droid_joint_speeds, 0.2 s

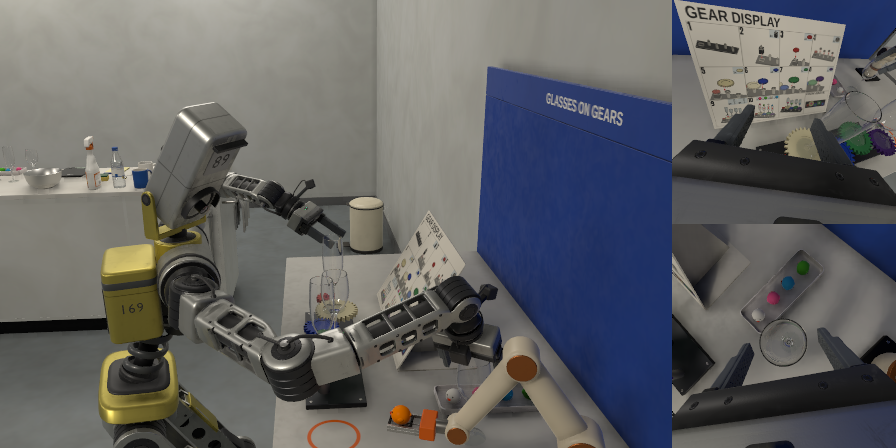R joints 82 67 -64 71 -81 83 -39, 537 -435 160, 37 33 -87, 66 -75 0, 89. L joints 118 69 -102 135 -111 42 45, 444 129 241, 69 -53 -50, -61 -79 0, 79. Torso joints 338. Base. Camera 5 -1307 769, 28 91 -31, 95 -30 -2

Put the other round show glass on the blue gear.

[-0.19, 0.01, -0.03, 0.03, 0.03, -0.23, -0.04, 0.19, 0.00, 0.00, 0.00, 0.00, 0.00, 0.00, 0.00, 0.28, 0.000, 0.000, 0.000, 0.00]
